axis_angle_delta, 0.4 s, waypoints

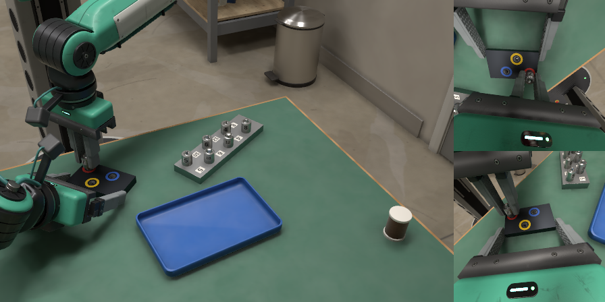R 659 -188 17, -46 72 -51, 84 54 0, 100. L 607 -170 39, 0 0 -100, -91 -42 0, 18. Camera 1287 -364 594, -64 46 -62, 57 82 2

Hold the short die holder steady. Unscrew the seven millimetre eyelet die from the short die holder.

right position: 0.0 0.0 0.0; rotation: 0.27 0.26 -0.93 0.3; gripper: 9.0
left position: 0.0 0.0 0.0; rotation: 0.02 0.02 -1.00 3.2; gripper: 2.8
